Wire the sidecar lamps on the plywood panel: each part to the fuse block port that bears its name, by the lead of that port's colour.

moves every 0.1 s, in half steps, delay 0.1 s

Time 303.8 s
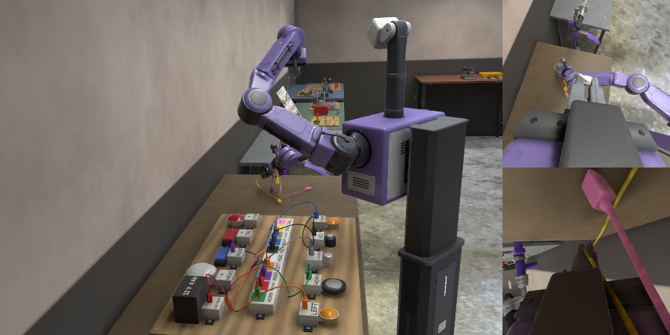C517 R506674784452558566420500441002e611615732 L540550715511564576599500485012e501562612

L501486493
L503486494
L504486493
L505488494
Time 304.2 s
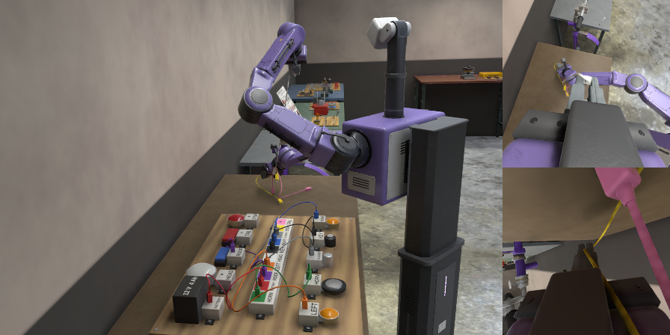C517 R506674784451558566420500441002e611615732 L540548713511564576599500485012e501561612

L504488493
L504488493
L503486494
L503486494
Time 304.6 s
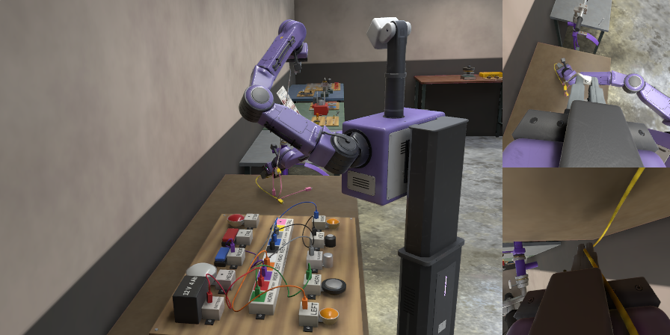C517 R506674784451558566420500441002e611615732 L541546712511564576599500485012e502560611

L503488494
L504488493e502500504
L504488493
L504488493
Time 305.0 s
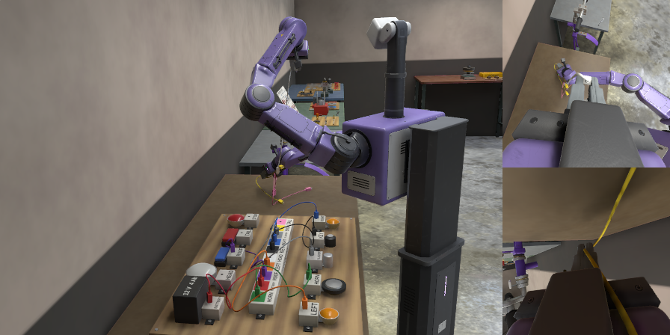C517 R506674784451558566420500441002e611615732 L541544711511564576599500485012e502559612

L503488494
hold
hold
L501498499
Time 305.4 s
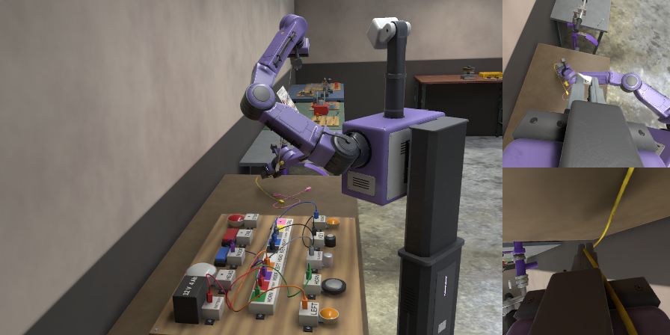C517 R506674784451558566420500441002e611615732 L542542710511564576599500485012e503558612

hold
hold
hold
hold
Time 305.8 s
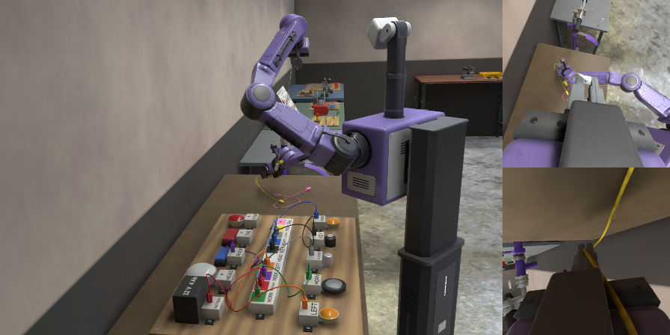C517 R506674784451558566420500441002e611615732 L542542710511564576599500485012e503558612

L501498499
L501494496
L501492493
L500490492
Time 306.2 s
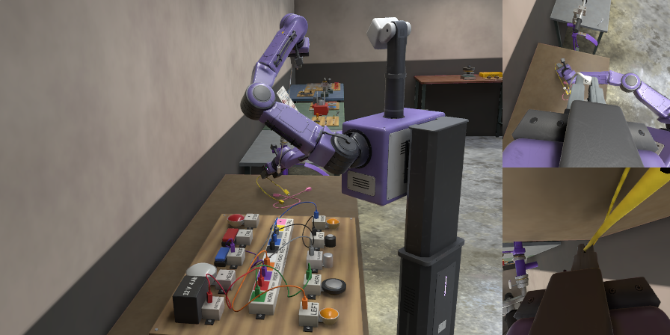C517 R506674784451558566420500441002e611615732 L542541710511564576599500485012e503558611

L498490490
L498488490
L500488492
L502488491
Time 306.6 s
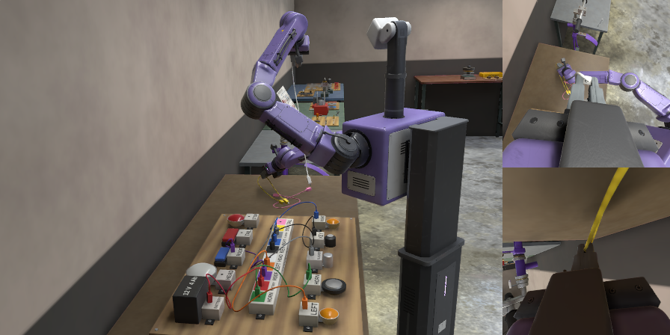C517 R506674784451558566420500441002e611615732 L541539708511564576599500485012e503557610

L502490491
L501490490
L498490490
L500488492
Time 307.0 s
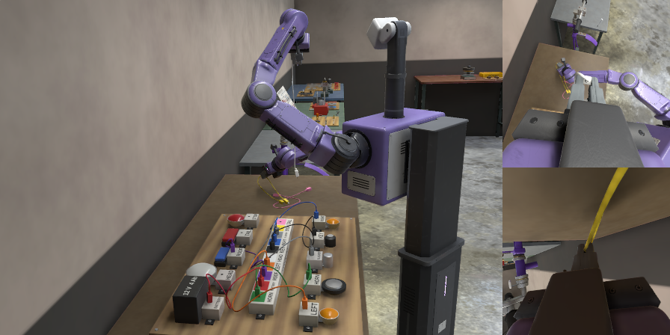C517 R506674784451558566420500441002e611615732 L542538707511564576599500485012e504556610

L500488492
L502490491
L501490490
L501490490
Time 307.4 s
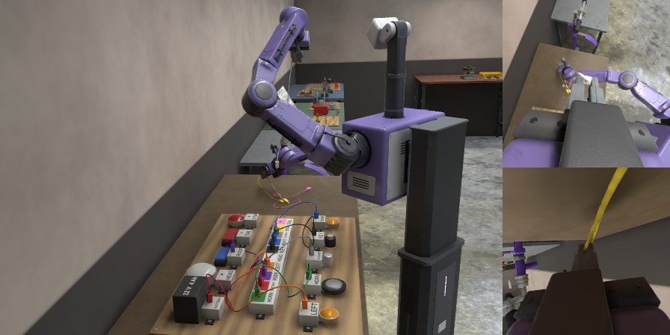C517 R506674784451558566420500441002e611615732 L542536705511564576599500485012e504556609

L499488489
L501488490
L500488492
L501490493
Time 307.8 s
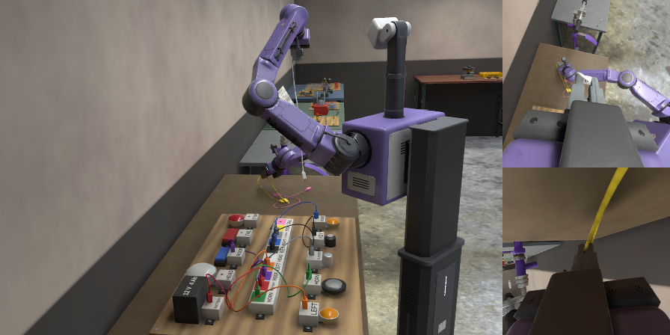C517 R506674784451558566420500441002e611615732 L542534703511564576599500485012e505555608

L500490492
L501490490
L500490492
hold
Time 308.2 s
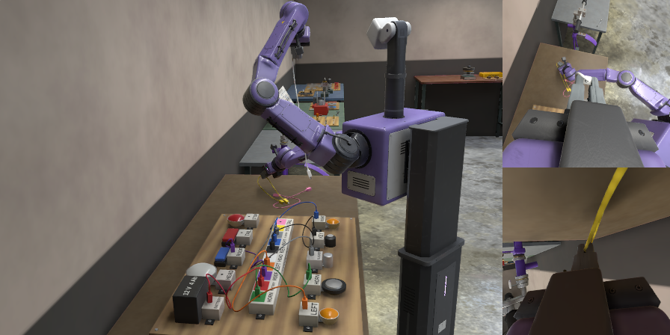C517 R506674784451558566420500441002e611615732 L542532702511564576599500485012e505554607

hold
hold
hold
hold
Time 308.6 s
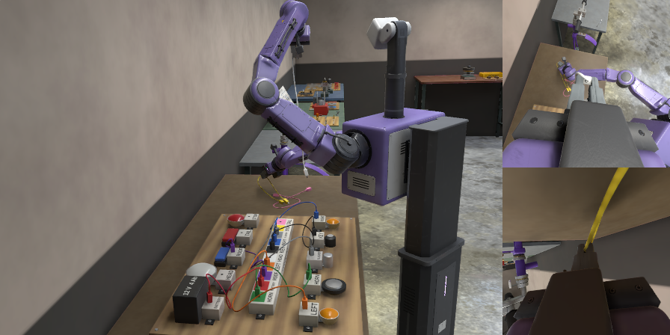C517 R506674784451558566420500441002e611615732 L542531701511564576599500485012e505554607

hold
R503508503
R506522505
R512546508
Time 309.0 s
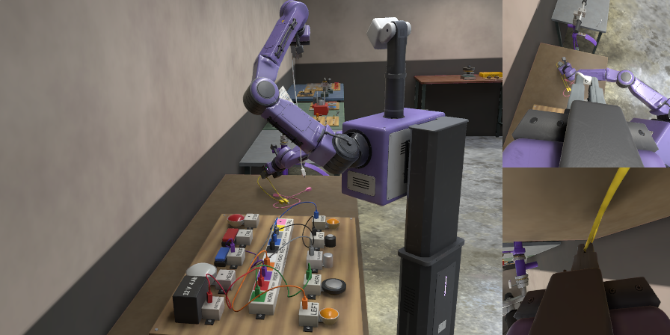C517 R507675785451558566420500441002e611616732 L542531701511564576599500485012e505554607

R516562509
R515556508
R509534505499500501526
hold
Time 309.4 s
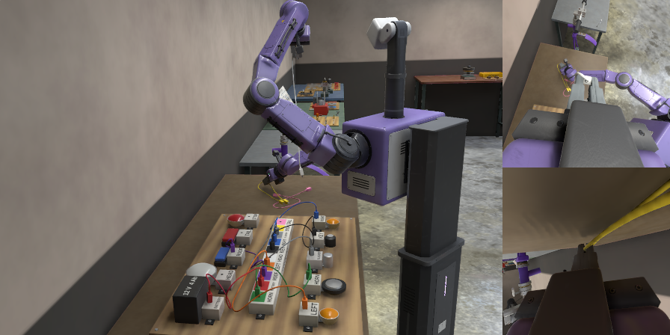C517 R509684786451557566420500441002e610620730 L542531701511564576599500485012e505554607

R501504501
hold
hold
hold
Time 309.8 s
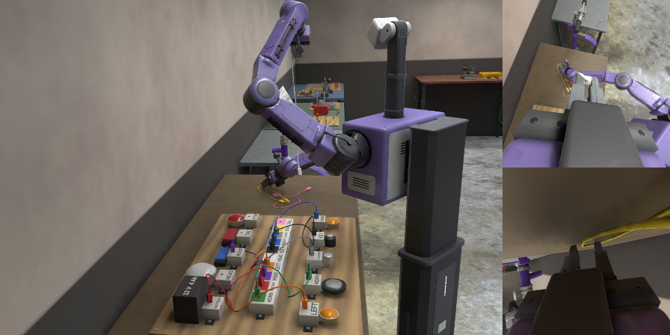C517 R509685786451558566419499441028e610620730 L542531701511564576599500485012e505554607

R500496500
R501482499
R503462500500500500540e517484520
R507436498500500500540e529470534
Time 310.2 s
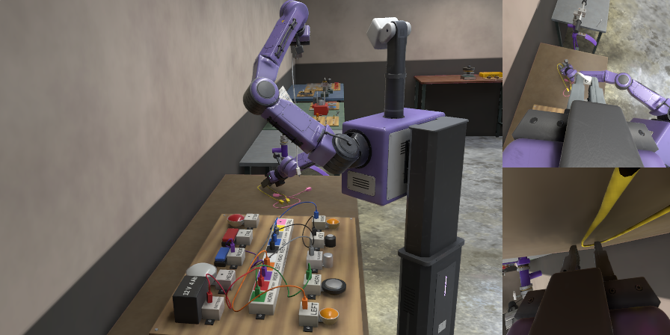C517 R509684786451558566420499441030e611619732 L541531701511564576599500485012e505554607

R511418497500500500540e534460539
R517400494500500500526e543448545
R522394490e543444542
R524402489e543450536 Le497504506
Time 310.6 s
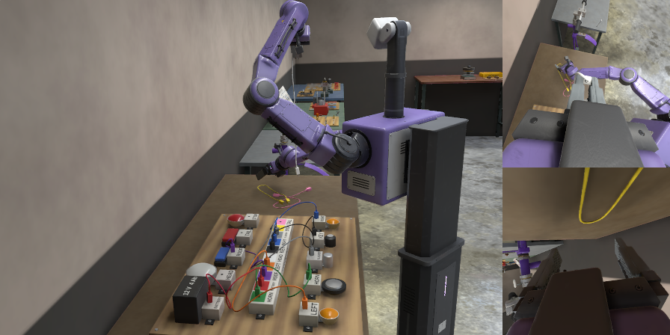C517 R511669786451558566420499441094e619611739 L542531701511564576599500485012e505554607

R522422490e535462527
R515456495e519478515
R507480498
hold
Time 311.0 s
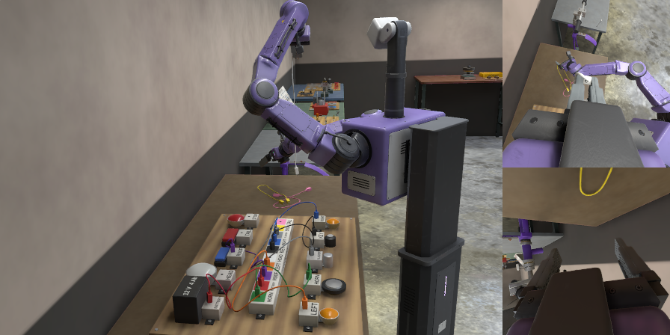C517 R515656784451558566420499441094e623605743 L542531701511564576599500485012e505554608

hold
hold
hold
hold
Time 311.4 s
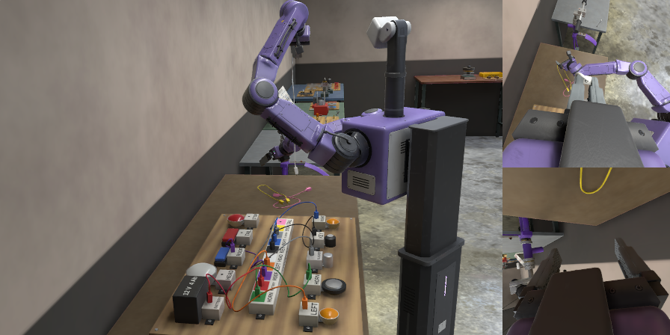C517 R515656784451558566419499441094e623605743 L542531701511564576599500485012e505554608

hold
R501502501
hold
hold
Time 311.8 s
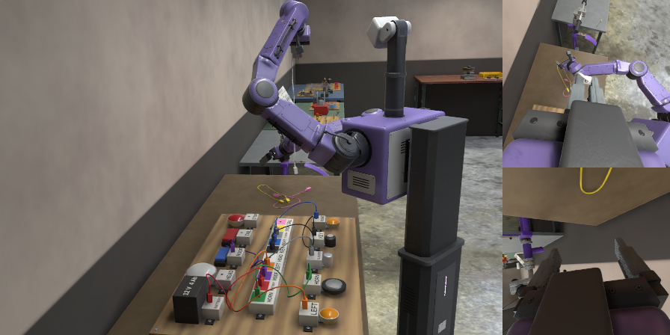C517 R515656784451558566419499441094e623605743 L542531701511564576599500485012e505554608

hold
hold
hold
hold
R513494498500498500500 L500490500501500499500
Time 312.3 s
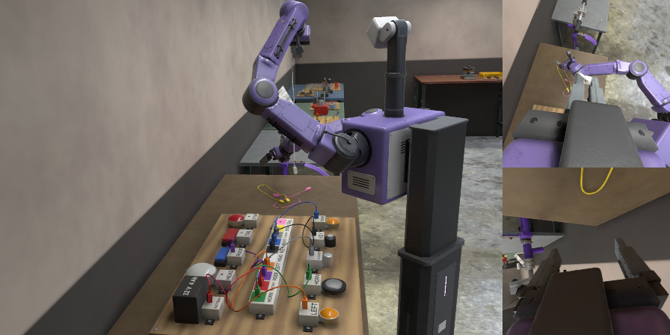C517 R515656784451558566419499441094e623605743 L542531701511564576599500485012e505554608

R531488496499496501500 L501476499504500498500
R569476495493498502500 L505452488513500498500
R604466492487504502500e604476540 L513440482519502503500
R634458489480514501500e622472538 L527470494519506512500
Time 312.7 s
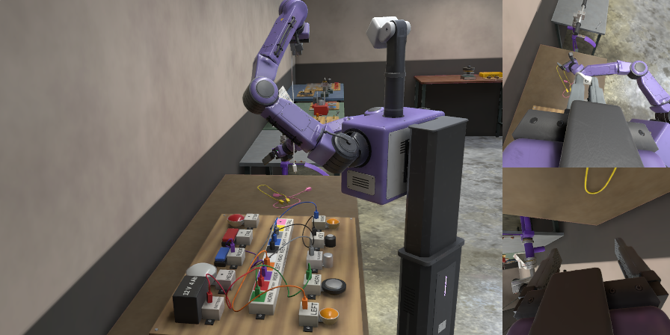C517 R522654783450559564420498440094e635602748 L542526701512561578599499485012e506553607

R647454487475526501500e622472527 L541514521514514521500
R652456490470536497500e613468516 L550536561511518518500
R654456491471544493500e599466507 L553528594510520512500e505510569
R655458493474548490500e592464500 L555514612512520505500e515506584
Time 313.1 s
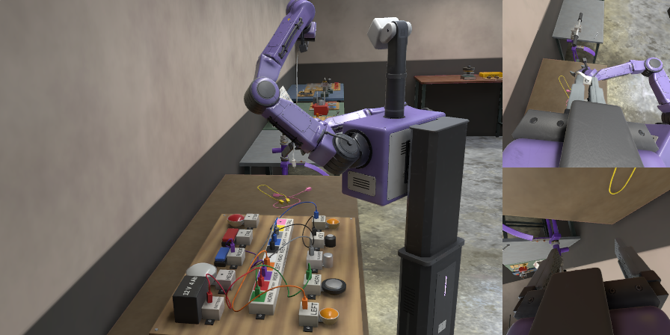C517 R548646781460568561412489454094e656597751 L549527705513555583597511478012e506554613

R657456491477548487500e586466494 L558510612513520504500e521508587
R658454490480548487500e583466489 L559506610516518501500e527510584
R661452487482548484500e583470483 L559504608514516499500e532510583
R661452487485550484500 L559506608510512495500e542508584
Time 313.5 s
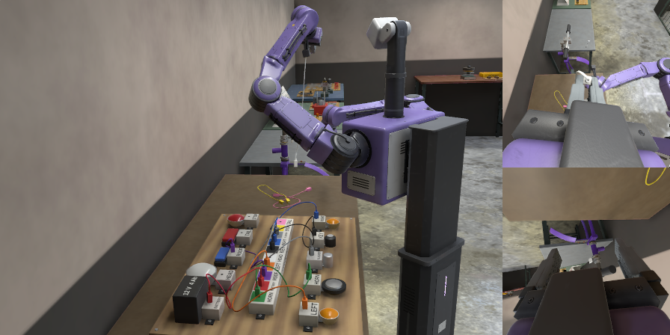C517 R576638779482578560402490482094e672591749 L559529726522549584593515467012e511555628

R659452488485550484500 L557506606505508491500e553502581
R658452490488548486500 L557508595496500480500e559498569
R659452488491546489500 L553508581492494473500e561496561
R658450487497542492500 L549506574492494476500e562496556
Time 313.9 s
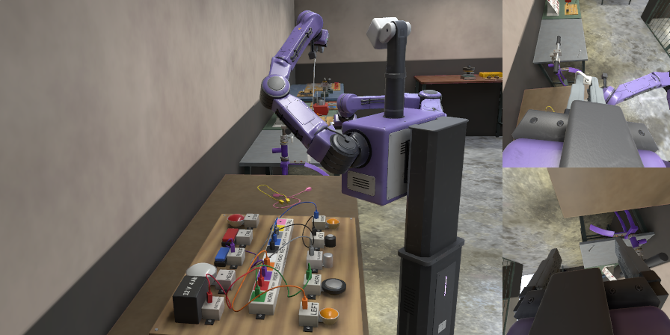C517 R604629777505583555401498512094e687588744 L569530744529547583593508463012e521555642

R649450487501536496500 L543506572e566498555
R620460490504528498500 L531504561
R585472496504520498500 L520504543
R545484498 L510500522
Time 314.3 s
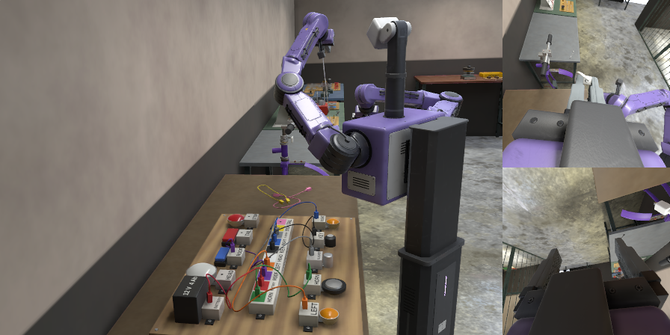C517 R629621775517583554405499532094e702592735 L577531756531547583594500465012e532555650

R517492499
L496498499
hold
hold
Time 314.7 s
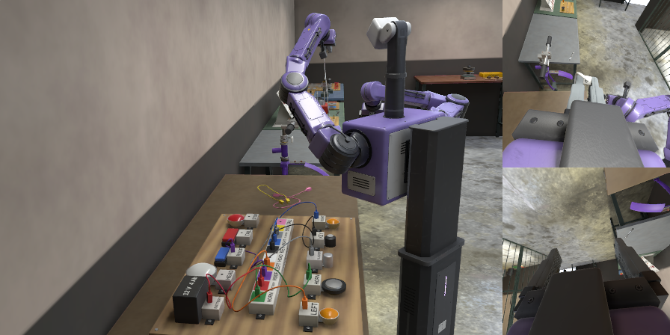C517 R632620775520582554406500535094e703593735 L578531758531547583594500465012e533555650

L506516505
L509536514
L514578526
L519614539e473544518
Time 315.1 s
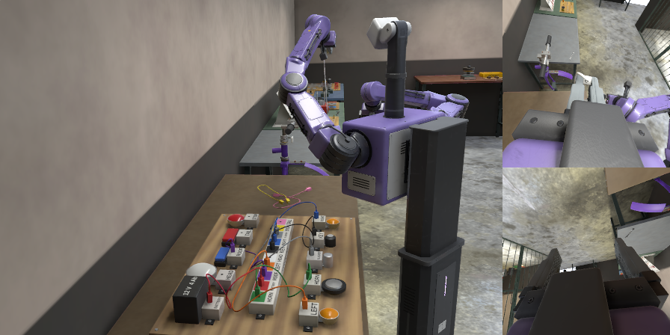C517 R633620775520582554406500535094e703593735 L579535759531547583594500465012e531557651

L525640547499500499500e473556524
L526644548e482558529
L526626543e490548523
L523604534e495538520
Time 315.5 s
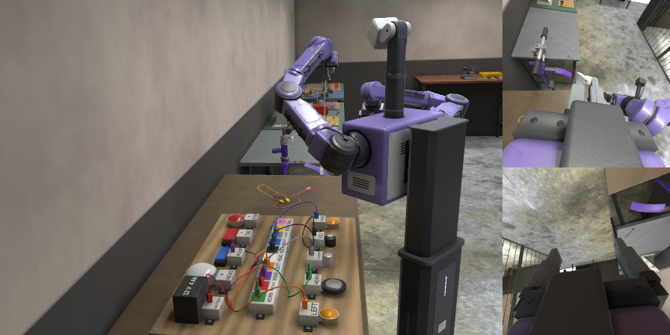C517 R633620775520582553406500535094e703593735 L583559767531547583594499466012e527567655

L515578525e499528516
L511560518e502522513
L508540512e502518510
L505524507
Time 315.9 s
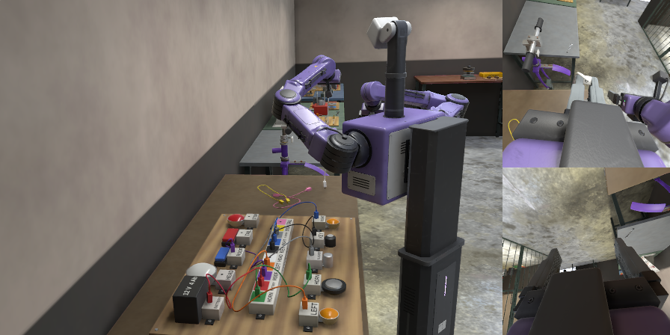C517 R633620775520582554406500535094e703593735 L586573772531547583594499465012e528571658

L503510503
hold
hold
hold
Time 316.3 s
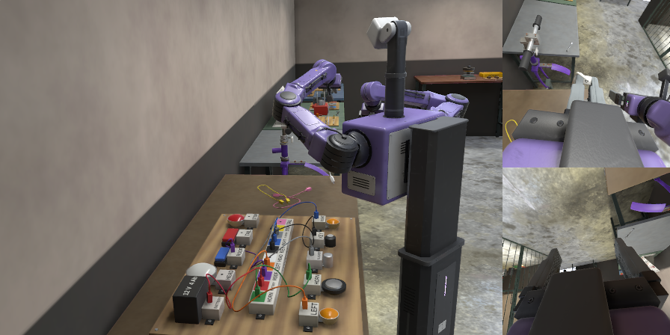C517 R633620775520582554406500535094e703592735 L587576773531547583594499465012e527572658

hold
hold
hold
hold
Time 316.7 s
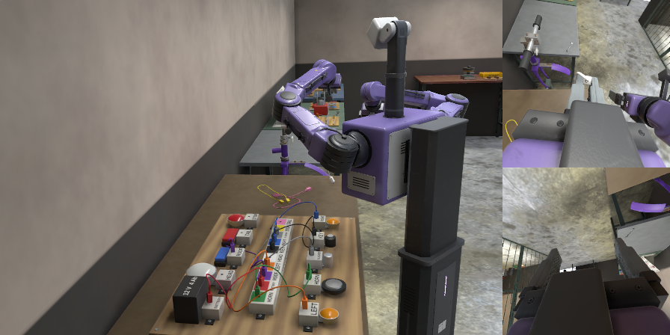C517 R633620775520582554406500535094e703592735 L586576773531547583594499465012e527572658

hold
hold
hold
hold
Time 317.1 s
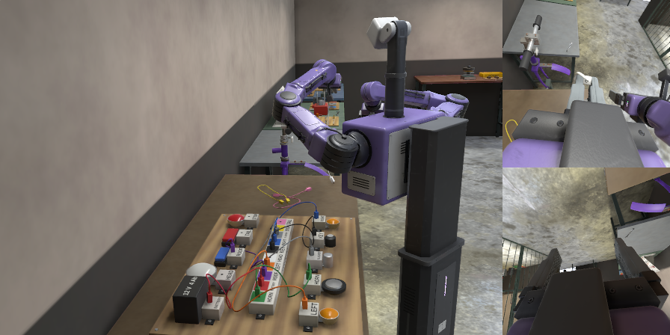C517 R633620775520582554406500535094e703592735 L586576773531547583594499465012e527572658

hold
L492506488499502501500
L482514470497504503500
L463532437495506509500
L446546405491508513500e416508435
L432556381488508519500e407508418
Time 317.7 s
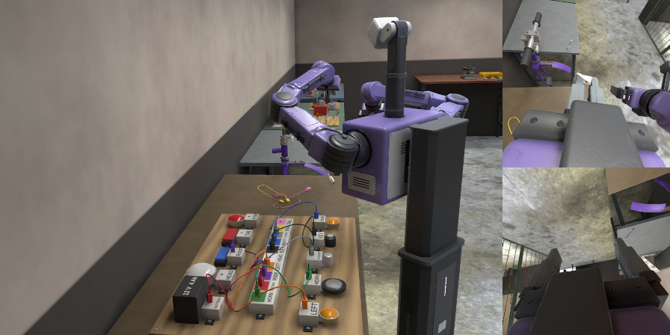C517 R633620775520582553406500535094e703593735 L583579766531549581593502463012e518572652

L424562372483506522500e412508409
L422564369480504525500e424498402
L420568368477500528500e437496400
R496502499 L420568368476498529500e447496398
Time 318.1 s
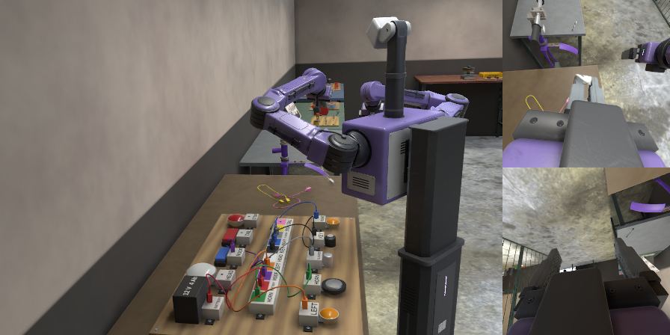C517 R632620775520582553406500535094e703593735 L569590744526560575591510460012e504573634

R487506494 L419572369474496528500e456500400
R464516486501502499500 L417576371473494527500e463504401
R441528476 L416582372470492524500e468510404
R413540467503506500500 L417586374468490520500e474514404
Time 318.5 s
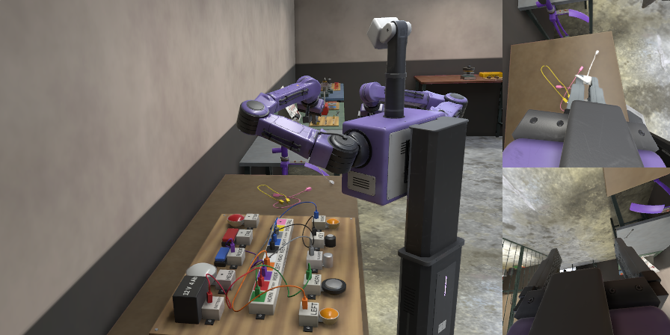C517 R629622773521582554407500535094e699590738 L555603721513574566589520460012e496574616

R398548461503508500500 L418590377465490514500e480522409
R389552456503510500500 L419594378462488512500e485526413
R387552454503512500500 L422598381459486509500e488530418
R387552454504512498500 L427604385456484506500e492530431
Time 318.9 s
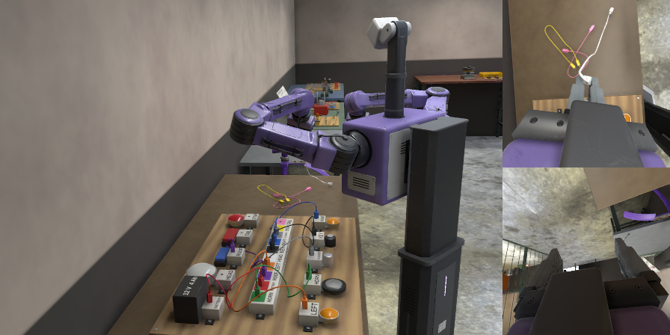C517 R611630766524581554408500540094e678583746 L540619699502586551590520462012e492578600

R387554454504512498500 L437612394455484502500e495532449
R386554456503510500500 L460626425449488497500e493528499
R388552457503510500500 L484634461450494492500e494520548
R399548462501508501500 L502616491457498491500e492520568
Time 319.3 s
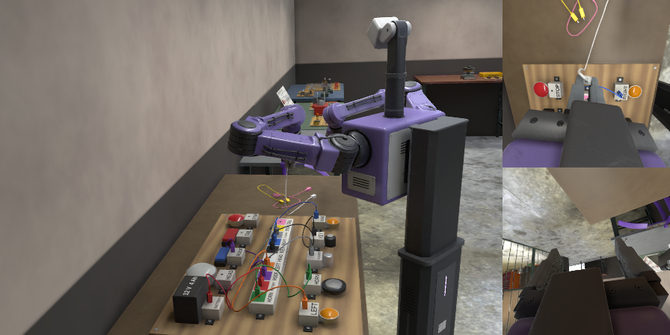C517 R591640758529579554412500547094e651580748 L530639682499597525593510465012e491583597

R413542467500506500500 L509584505473498491500
R438532476 L507544504486498495500
R458518481
R480508490 L503500497
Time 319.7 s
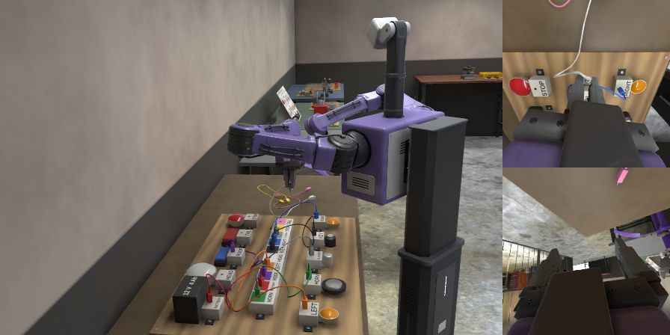C517 R576647753532578553414501551094e636581746 L531654682503600508594500465012e491586605

hold
hold
hold
hold
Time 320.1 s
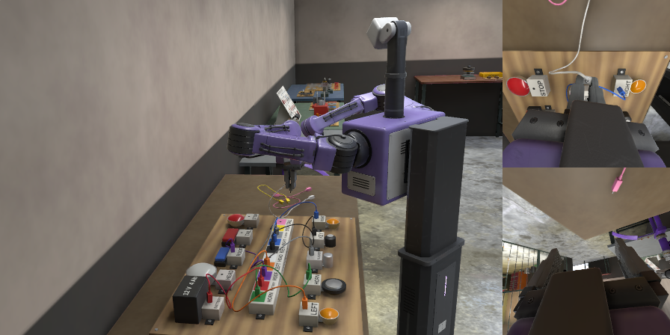C517 R574648752531579553414500550094e635581746 L531653682503600508594500465012e491586605

hold
hold
R500500500 L500500500
hold
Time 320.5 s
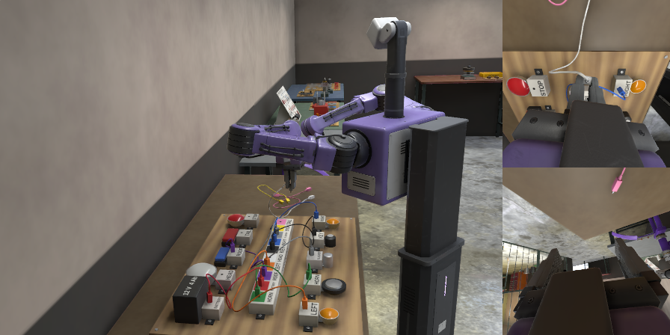C517 R574648752531579553414500550094e635581746 L531653682503600508594500465012e491586605

hold
hold
hold
hold
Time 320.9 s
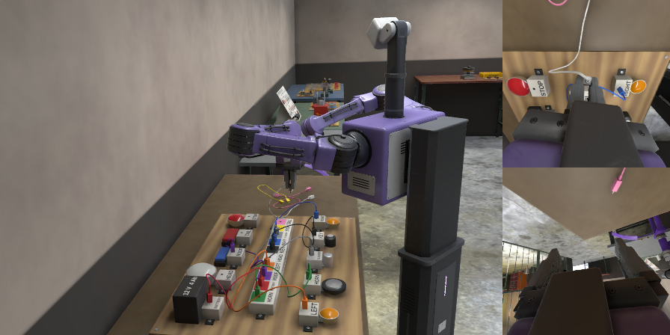C517 R574648752531579553414500550094e635582746 L531653682503600508594500465012e491586605

hold
hold
hold
hold
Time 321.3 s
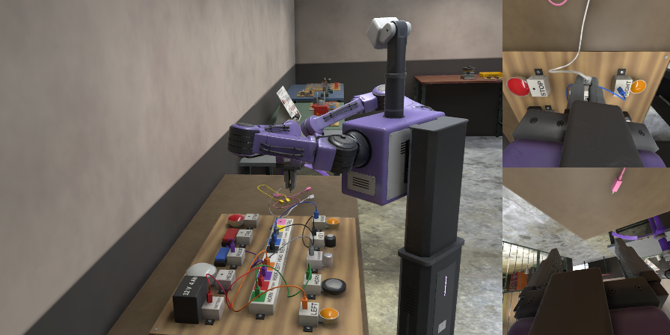C517 R574648752531579553414500550094e635581746 L531653682503600508594500465012e491586605

hold
hold
hold
hold
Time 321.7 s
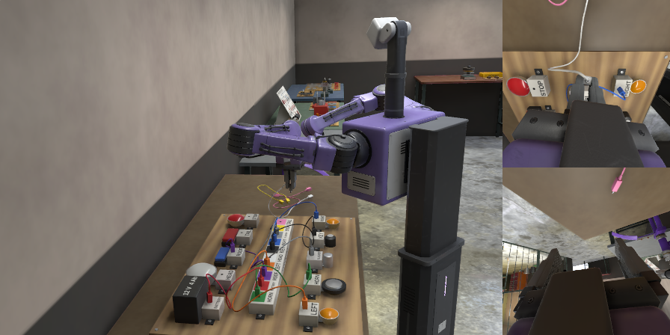C517 R574648752531579553414500550094e635581746 L531653682503600508594500465012e491586605

hold
hold
R487508488500504500500
R469516472500508500500e457508485
R439534445500522500500e412512463
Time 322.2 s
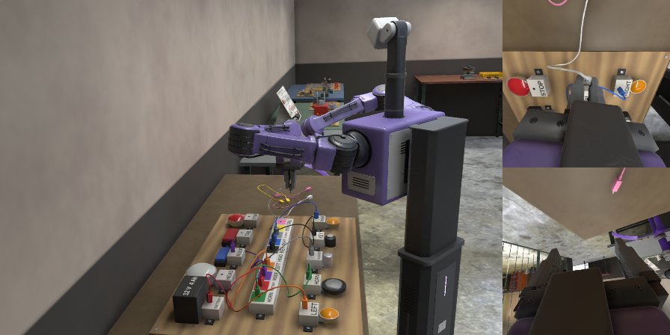C517 R573648751532579553414500551094e632582744 L532653682503600508594500465012e491586605

R417544425499534501500e383518442
R416546423500534500500e385520433
R432536435500524503500e411524443
R461522462
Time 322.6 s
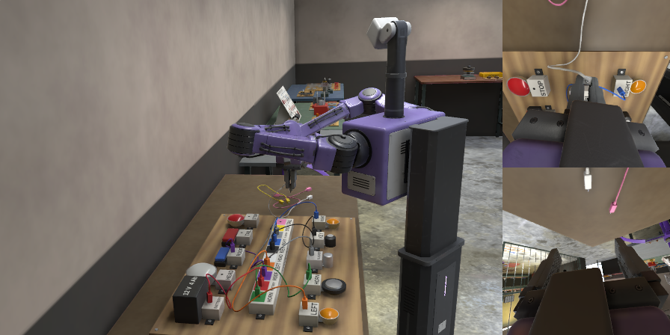C517 R560656739541579546425501566094e612585734 L531654682503600508594500465012e491586605

R485508484500504503500
hold
R500500500
hold
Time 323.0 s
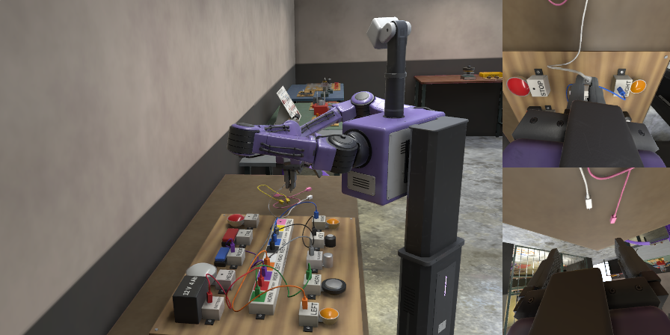C517 R557657736542579545427500568094e610586732 L532653682503600508594500465012e491586605

R497502500500500500460
R500520506501500499460
R499544513505500494460
R498586526512500487478
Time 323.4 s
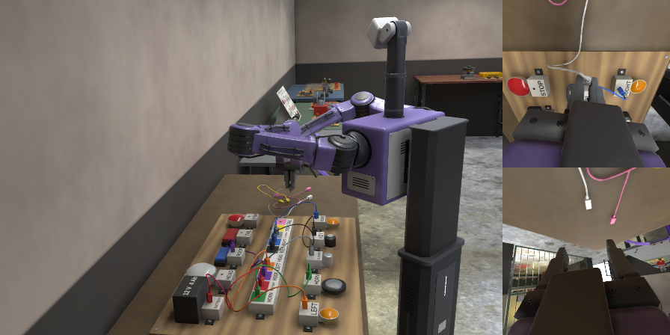C517 R556659736542578545427500568042e609588732 L531653682503600508594500465012e491586605

R496616531520502481500e451594458 Le500502500
R496620526518502484500e457602458
R498604514511500491500e473590467
R500570506
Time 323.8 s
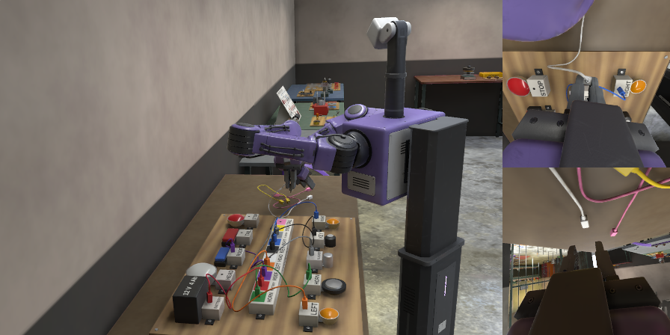C517 R555678741551569552428501569032e601604725 L531654682503600508594500465012e491586605

R501544501
hold
hold
hold
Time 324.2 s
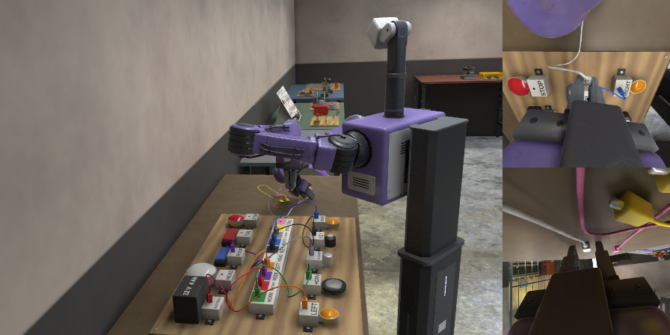C517 R556686742550568553428500569032e601608724 L531653682503600508594500465012e491586605

R500500500
hold
R501500501500500500495
R501500501
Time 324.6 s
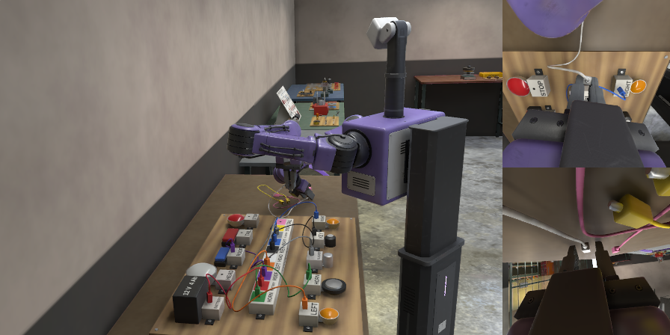C517 R555686742550569553428500569029e601608724 L531653682503600508594500465012e491586605

R503500500501502499473
R503500500
hold
hold
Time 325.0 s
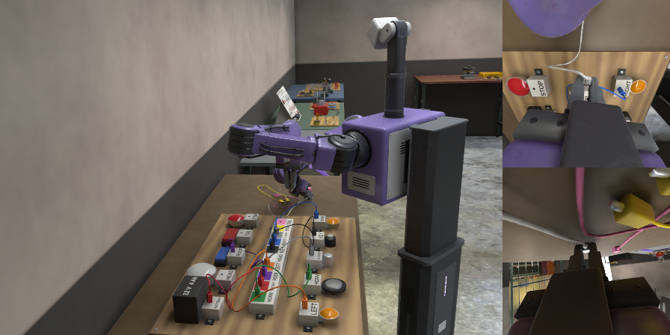C517 R556686742551568553428500570012e601608724 L531653682503600508594500465012e491586605

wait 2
R499476501499494501500 L497498500
R499448501497488503500 L493494502503498500500
R497408500488484510500e536426549 L485486502504496498500
R495386493477488517500e554418557 L478480504506494497500
